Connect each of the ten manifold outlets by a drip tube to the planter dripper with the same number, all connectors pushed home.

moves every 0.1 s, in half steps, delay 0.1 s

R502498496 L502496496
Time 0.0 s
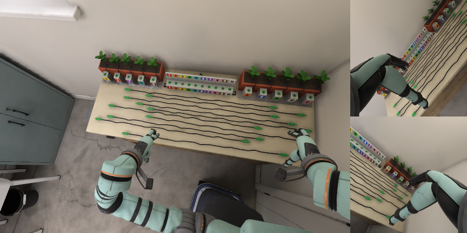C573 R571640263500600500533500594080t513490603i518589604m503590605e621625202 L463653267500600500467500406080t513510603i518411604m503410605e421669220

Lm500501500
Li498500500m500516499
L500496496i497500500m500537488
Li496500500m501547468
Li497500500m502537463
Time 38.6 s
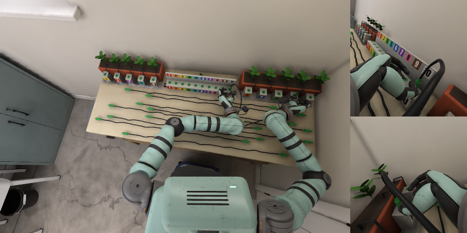C573 R629711331536536586593493464010t514523591i514556592m505537563e622702236 L547715347543531585587509452009t514477591i515445592m505464563e477693294

R519496496 B500511500
R521496494 B500512500
R525496492 B500514500
R527498493e509492489 B500515500
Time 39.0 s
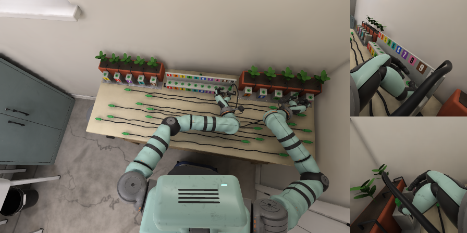C573 R629711331536536586593493464010t514523591i514556592m505537563e620702235 L543715348543531585587509452009t514477591i515445592m505464563e473693294

R525496492 B500515500
R525494492 B500515500
R527496493 B500514500
R525498492 B500513500
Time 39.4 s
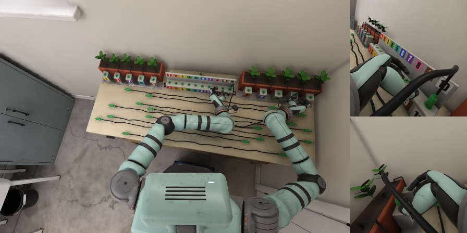C573 R628711331536536586593493464010t514523591i514556592m505537563e614700232 L535715349543531585587509452009t514477591i515445592m505464563e465693296

R523496494 B500513500
R519496494 B500511500
R515496495 B500509500
R513496495 B500507500
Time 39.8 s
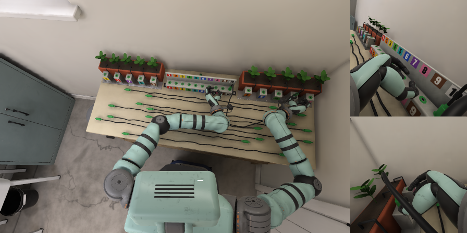C573 R628711331536536586593493464010t514523591i514556592m505537563e610699231 L530715350543531585587509452009t514477591i515445592m505464563e460693297

R506496497 B500505499
hold
R500496498
hold
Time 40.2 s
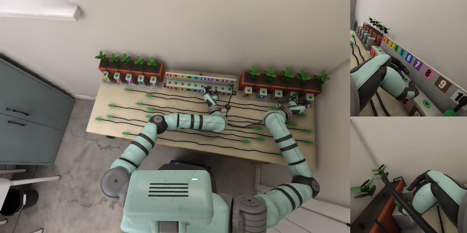C573 R628711331536536586593493464010t514523591i514556592m505537563e609699231 L529715350543531585587509452009t514477591i515445592m505464563e459693297

hold
hold
R493492491505492494500 L491494493502506500500t500502500i500498500
R492488483511484489500 L481494486506512501500t499508501i499492500
